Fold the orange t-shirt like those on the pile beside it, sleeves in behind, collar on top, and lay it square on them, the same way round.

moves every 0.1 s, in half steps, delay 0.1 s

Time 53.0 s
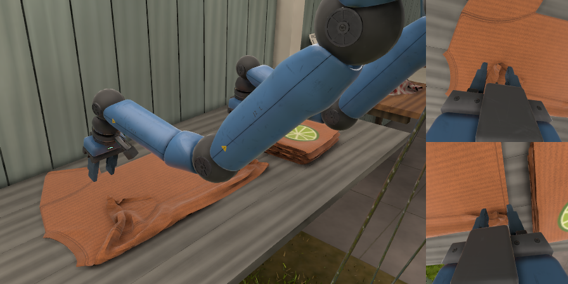C525 R522634561489599510570500572043e586595502 L424633489475594524570500572042e502589426

hold
hold
hold
R500504500 L500504500
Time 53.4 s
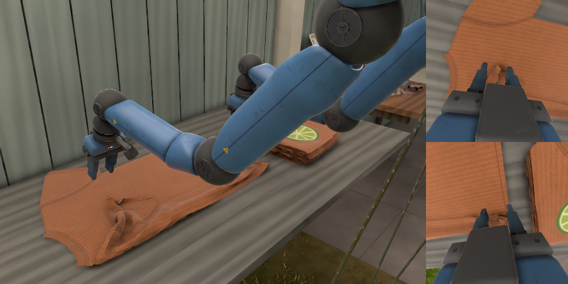C525 R521633561487598512570500572043e586595502 L424633489473593526570500572042e502590426

R502518500e500518500 L500516500e500518502
R502532500e500536500 L500532500e500536502
R500538500e500542502 L500538500e500544500
R498532502e498534502 L500532500e500536500
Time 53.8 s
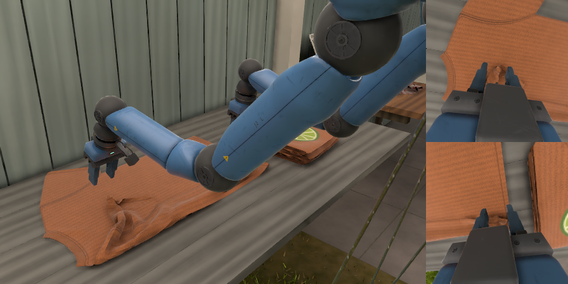C525 R521639561487598512570500572043e586601502 L424639489473593526570500572042e502596426

R500520500e500520500 L500518500e500520500
hold
hold
hold
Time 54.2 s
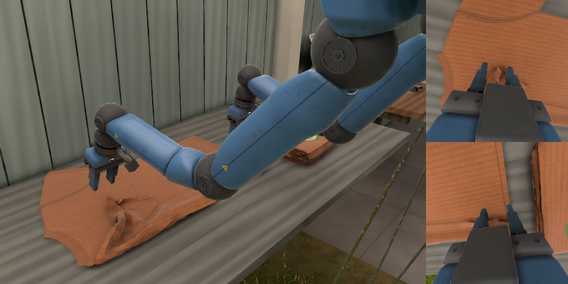C525 R521642561487598512570500572043e586604502 L424641489473593526570500572042e502598426

hold
R500500498500500500497 L500502498498498500503
R505500495498500500500 L507502493498492498500
R511502489498502498500 L514502488499486494504
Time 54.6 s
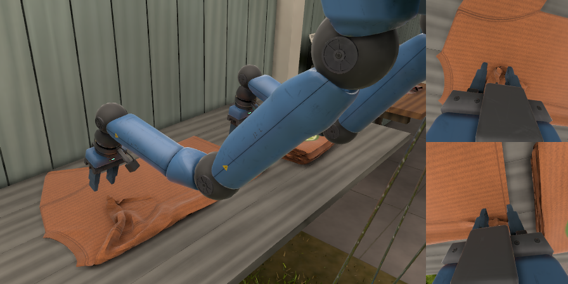C525 R521642561487599512570500572040e586604502 L424642488473593525568500574042e503599426

R516504484496504498500 L520504482499482492500
R519506480496504498494 L523506481497478492508
R521506480497504496500 L525506479495474491500
R521506478497504496497 L525506477495472489503
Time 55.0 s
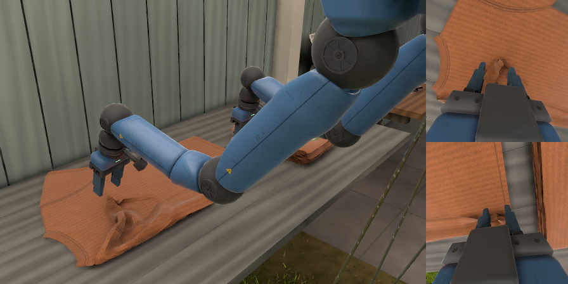C525 R525643557490599510572500570034e589606500 L429643484476595518554498584050e505601425

R523508477495504495500 L527510475495472489500
R523508477495504495496 L529510475495472489503
R523510477497506496500 L529510475498470488500
R525512475497506496496 L532510474498468488504
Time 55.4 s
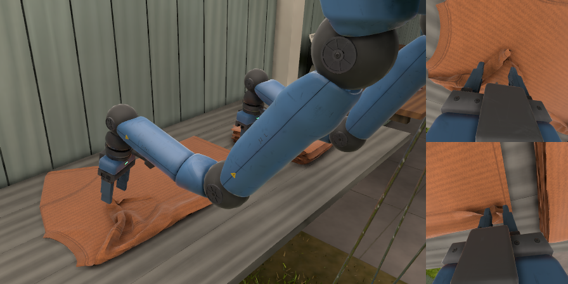C525 R530645552494600507574500567027e592608496 L435645479481598511534496594056e508603423

R525512475494504497500 L532512472496470487500
R523512475494504497496 L530512473496470487503
R521512476495504495500 L529514475495470489500
R521514476495504495500 L527514477495472489500
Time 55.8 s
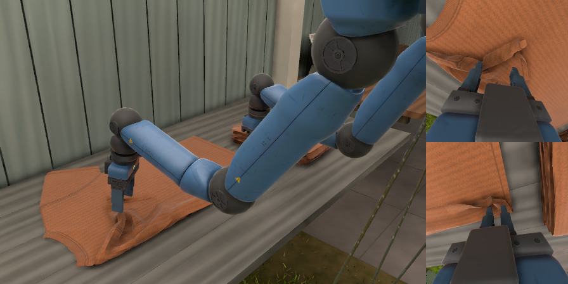C525 R536648546497600503576500565019e595611493 L442648473488599504511497599063e510605421

R521512480497504496500 L525512479495476489500
R518510482497504496495 L523512481497478490504
R514510484 L520510484497480492500
R512510485498502498500 L518510486497484494500
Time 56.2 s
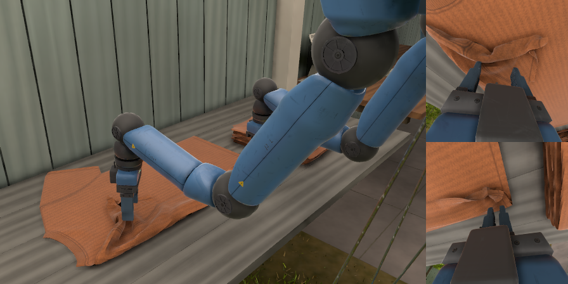C525 R539651542499600501578500563014e598612491 L447651469495600500493500600067e512606420

R509518491 L511518493498490498500
R502524498 L504528499
R500528500 L500532500
R500528502 L498530500
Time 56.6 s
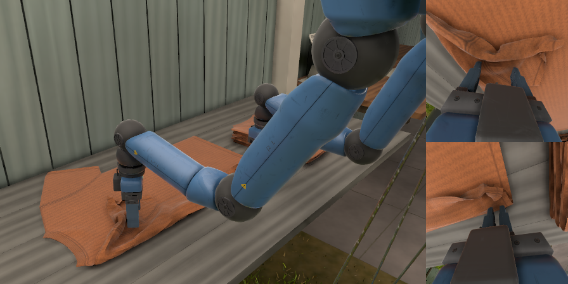C525 R541656541500600500578500562014e599613489 L448656468496600499489501599067e513607419

R495518507 L490518497
R490504513 L480506496
R483498520 L472500495
R481500524 L467498494
